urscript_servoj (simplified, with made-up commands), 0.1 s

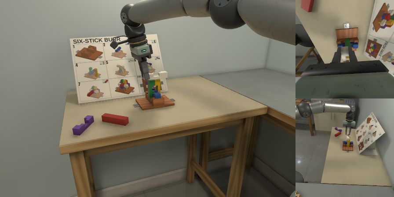R joints -16 69 21 30 -30 88 -63, 719 223 131, 0 -19 -98, 100 0 0, 23. Torso joints 507. Camera -19 448 335, 89 -28 -37, -31 -95 -3
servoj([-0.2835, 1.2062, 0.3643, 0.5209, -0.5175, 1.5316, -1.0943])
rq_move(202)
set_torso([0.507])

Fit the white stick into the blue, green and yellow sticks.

servoj([-0.2913, 1.2254, 0.3641, 0.4857, -0.5168, 1.5464, -1.0994])
rq_move(225)
